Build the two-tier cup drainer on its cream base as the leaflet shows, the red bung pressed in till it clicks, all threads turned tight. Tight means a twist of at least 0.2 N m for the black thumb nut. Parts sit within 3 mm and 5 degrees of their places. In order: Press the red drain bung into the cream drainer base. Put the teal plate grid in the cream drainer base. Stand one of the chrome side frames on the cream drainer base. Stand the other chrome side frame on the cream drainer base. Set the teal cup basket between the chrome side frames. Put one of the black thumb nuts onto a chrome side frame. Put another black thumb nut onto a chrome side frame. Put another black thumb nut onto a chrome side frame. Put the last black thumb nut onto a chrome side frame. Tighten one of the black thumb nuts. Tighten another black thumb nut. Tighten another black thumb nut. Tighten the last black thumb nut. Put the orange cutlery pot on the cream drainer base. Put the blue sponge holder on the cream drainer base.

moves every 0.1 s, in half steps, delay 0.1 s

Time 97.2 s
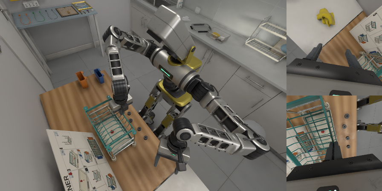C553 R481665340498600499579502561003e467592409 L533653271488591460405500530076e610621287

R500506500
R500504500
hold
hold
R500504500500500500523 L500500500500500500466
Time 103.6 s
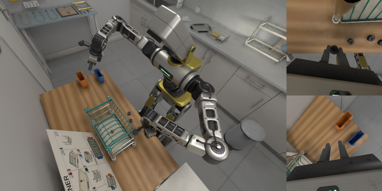C553 R421653417458591498496500600026e460611488 L517692323500600500462500593025e577629283

L490408493e501456503
L485412490e494460506
L481414489e491462506
L476416486e488464507
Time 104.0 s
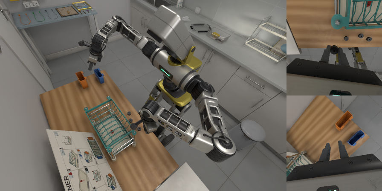C553 R421653417458591498496500600026e460611488 L515672321500600500462500593025e577620284

L475420483e484466509
L472432481
L469450482
L467466481500500500500
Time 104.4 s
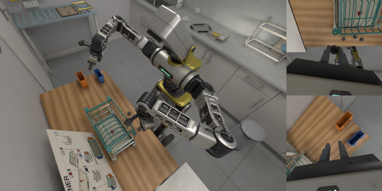C553 R421653417458591498496500600026e460611488 L508654317500600500462500593025e572612287

L470474480
L473482482
L477488484
L480494487
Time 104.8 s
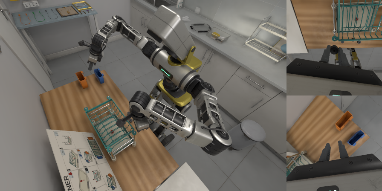C553 R421653417458591498496500600026e460611488 L503650314500600500462500593025e569610288

L485498490
L490500493
L493500496
hold
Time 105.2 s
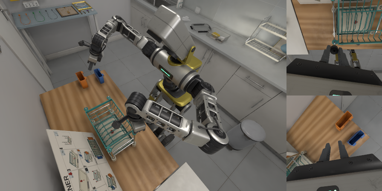C553 R421653417458591498496500600026e460611488 L500649312500600500462500593025e566610289

L498500499
hold
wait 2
L499508502
L499518502
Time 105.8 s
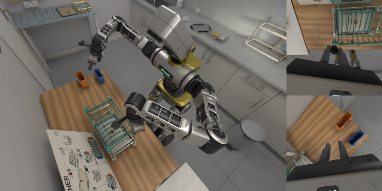C553 R421653417458591498496500600026e460611488 L499649311500600500462500593025e566610289

L499530502
L499536502
L499534502
L500526500
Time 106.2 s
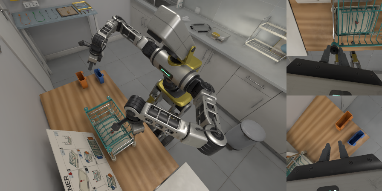C553 R421653417458591498496500600026e460611488 L499655312500600500462500593025e566613288

L500520500
L500518500
L500516500
L501518498
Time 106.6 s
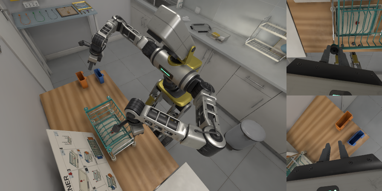C553 R421653417458591498496500600026e460611488 L499659312499600500462500593025e566615287

L501520498
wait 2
L501514498e503498499
L501508498
L501496498
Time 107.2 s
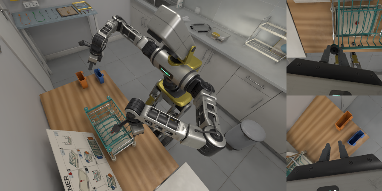C553 R421653417458591498496500600026e460611488 L499659312499600500462500593025e566614288

L500482500
L500464500
L502460501
L500466500
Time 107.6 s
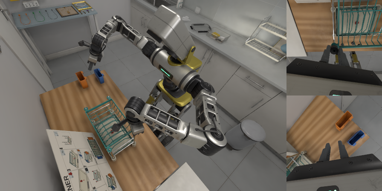C553 R421653417458591498496500600026e460611488 L499655312500600500462500593025e566612288

L500474500
L500486500
hold
hold
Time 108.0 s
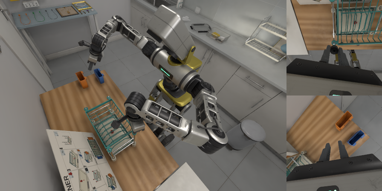C553 R421653417458591498496500600026e460611488 L499649312500600500462500593025e566610289

hold
L499508502
L500518500
L500530500
L500538500
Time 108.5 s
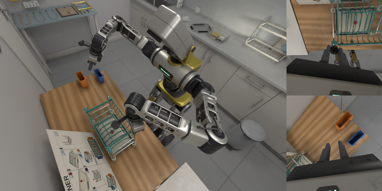C553 R421653417458591498496500600026e460611488 L499651312500600500462500593025e566611289

L500534500
L501526498
L500522500
L500518500
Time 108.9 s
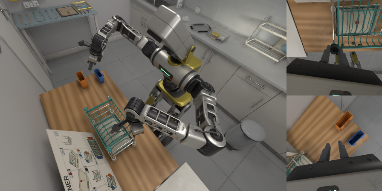C553 R421653417458591498496500600026e460611488 L499659312500600500462500593025e566614287

L500516500
L501520498
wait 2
L501514498
L501508498
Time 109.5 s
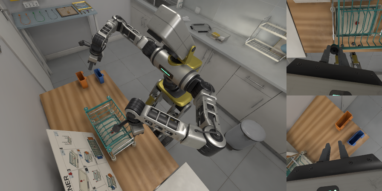C553 R421653417458591498496500600026e460611488 L499659312499600500462500593025e566615287

L501496498
L500482500e502482504
L500466500e501478506
L500460500
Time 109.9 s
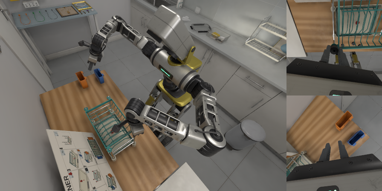C553 R421653417458591498496500600026e460611488 L499657312500600500462500593025e566613288

L500464500
L500474500
L500486500
hold
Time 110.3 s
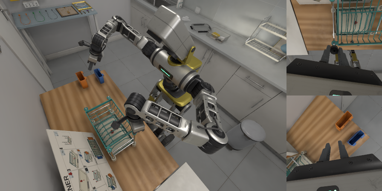C553 R421653417458591498496500600026e460611488 L499650312500600500462500593025e566610289

hold
hold
L499508502
L500518500
L500530500
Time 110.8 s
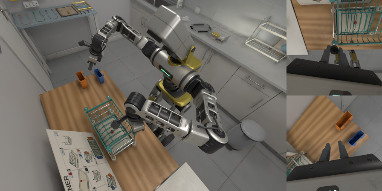C553 R421653417458591498496500600026e460611488 L499650312500600500462500593025e566610289

L500538500
L500536500
L501528498
L500522500
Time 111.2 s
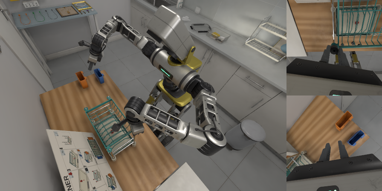C553 R421653417458591498496500600026e460611488 L499657312500600500462500593025e566613288

L500518500
L500518500
L501520498
hold
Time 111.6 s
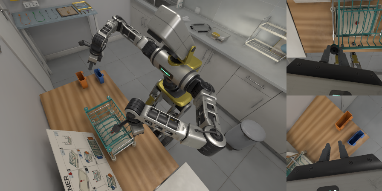C553 R421653417458591498496500600026e460611488 L499659312499600500462500593025e566614288

hold
L501516498
L501510498
L501498498
L501484498
L500468500
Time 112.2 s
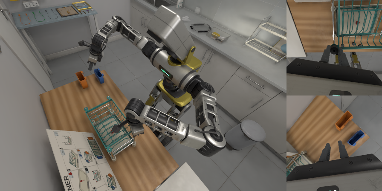C553 R421653417458591498496500600026e460611488 L499658312500600500462500593025e566614288

L499460502
L500464500
L500472500
L500486500
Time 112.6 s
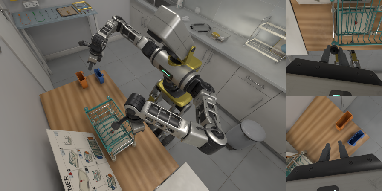C553 R421653417458591498496500600026e460611488 L499651312500600500462500593025e566611288

L500496500
hold
hold
L500508500e503496499
L500518500
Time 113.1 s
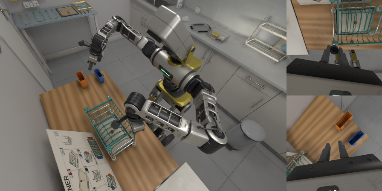C553 R421653417458591498496500600026e460611488 L499650312500600500462500593025e565611289

L500530500
L500538500
L500534500
L500526500
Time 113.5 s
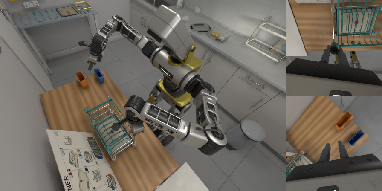C553 R421653417458591498496500600026e460611488 L499655312500600500462500593025e566612288

L500522500
L500518500
L501518498
L501520498
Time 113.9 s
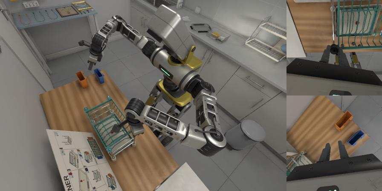C553 R421653417458591498496500600026e460611488 L499659312499600500462500593025e566614287

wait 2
L501516498
L501508498
L501496498
L500482500
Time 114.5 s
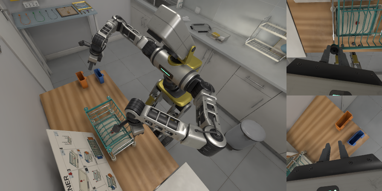C553 R421653417458591498496500600026e460611488 L499659312500600500462500593025e566614287

L500466500
L500460500
L500466500
L500474500
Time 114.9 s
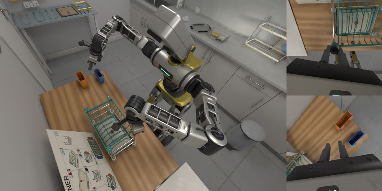C553 R421653417458591498496500600026e460611488 L499653312500600500462500593025e566612288

L500486500
hold
hold
L500508500
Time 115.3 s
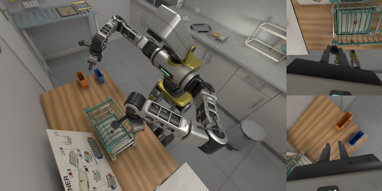C553 R421653417458591498496500600026e460611488 L499650312500600500462500593025e566610289

L500518500
L500532500
L502538501e505510496
L502534501
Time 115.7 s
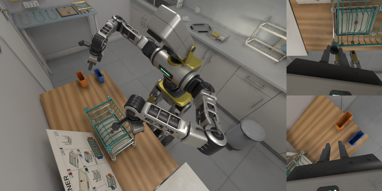C553 R421653417458591498496500600026e460611488 L499655312500600500462500593025e566612288

L500526500
L500522500
L500518500
L500514500
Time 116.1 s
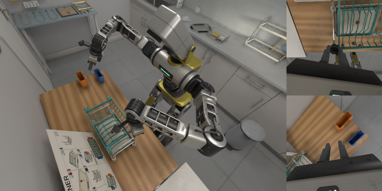C553 R421653417458591498496500600026e460611488 L499660312500600500462500593025e566614288

L500506500
L498506499
hold
hold
L498506499500500500517
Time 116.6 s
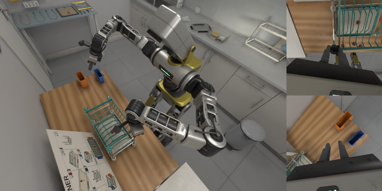C553 R421653417458591498496500600026e460611488 L499661312500600500462500593025e566615287

hold
hold
hold
L502494501
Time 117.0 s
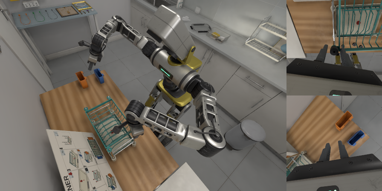C553 R421653417458591498496500600026e460611488 L499662312500600500462500593042e566615287

L500488500
L499478502
L498464506500498500500
L498458513499492502500
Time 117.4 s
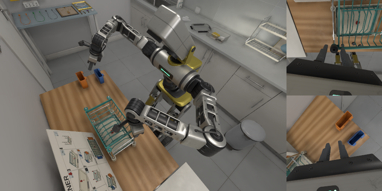C553 R421653417458591498496500600026e460611488 L499658312500600500462500593042e566614288

L495460526496484502500
L493470543493476503500
L489484560492468504500
L486498572491460506500e466472523
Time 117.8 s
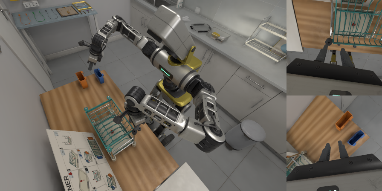C553 R421653417458591498496500600026e460611488 L498651320498600496449502586042e563609290

L484510581490454508500e456470531
L484524581492454509500e452478533
L486538575493458510500
L488554562494466508500
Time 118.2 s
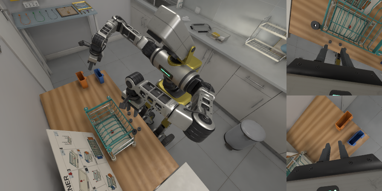C553 R421653417458591498496500600026e460611488 L494654337495599488424504564042e554603296

L491572549496472507500
L492584540497478505500
L494590534498482506500
L496594528498484506500
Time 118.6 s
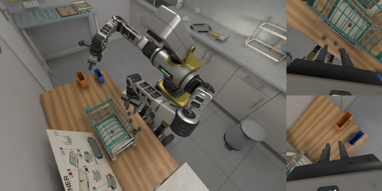C553 R421653417458591498496500600026e460611488 L492670347493598483412502548042e543606302

L496596521499488504500
L497592515499492502500
L498582511499494502500e475538512
L500564507e484526509
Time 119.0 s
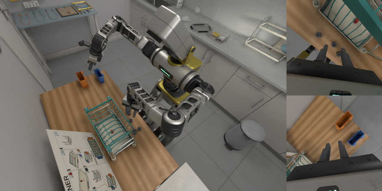C553 R421653417458591498496500600026e460611488 L492691352493598481408501540042e536616305

L501544503
L500524500
L500508500
hold
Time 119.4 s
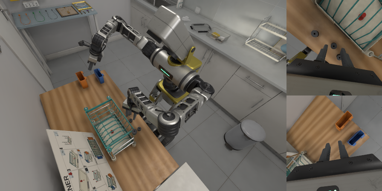C553 R421653417458591498496500600026e460611488 L492699352492598481408500539042e533621306

hold
L500508500
L500516500
L498526499
L499532502
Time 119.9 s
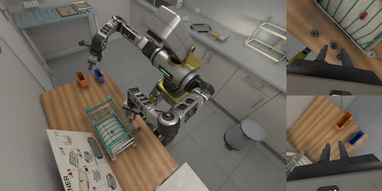C553 R421653417458591498496500600026e460611488 L492701352492598481408500539042e533622306

L499534502
L500530500
L500526500
L500520500
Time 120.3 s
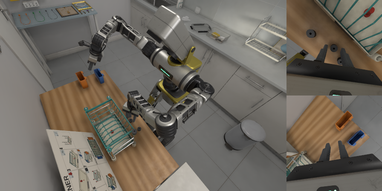C553 R421653417458591498496500600026e460611488 L492708352492598481408500539042e532626307

L500516500
L500510500
L500504500
hold
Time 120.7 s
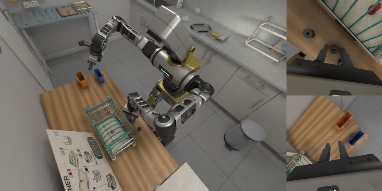C553 R421653417458591498496500600026e460611488 L492712352492598481408500539042e531629307

hold
L500500500499500502460
L500500500499500502460
L500500500500500500473
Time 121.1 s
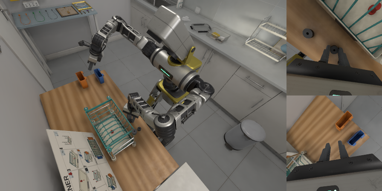C553 R421653417458591498496500600026e460611488 L492712353491598481408500539024e531629307

hold
L500496500
L500490500
L500476500
L500462500
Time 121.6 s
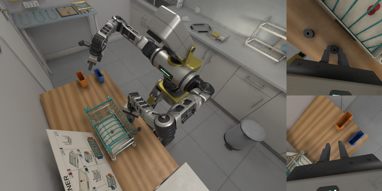C553 R421653417458591498496500600026e460611488 L492711352492598481408500539024e531628307

L500446500
L500428500
L501414498
L499406497
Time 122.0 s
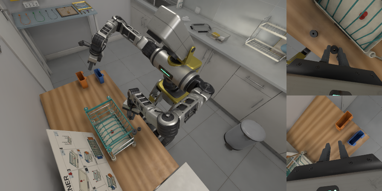C553 R421653417458591498496500600026e460611488 L491699353491598481408499539024e533621306

L498402496
L498402492
L496402488
L494402484e524450499
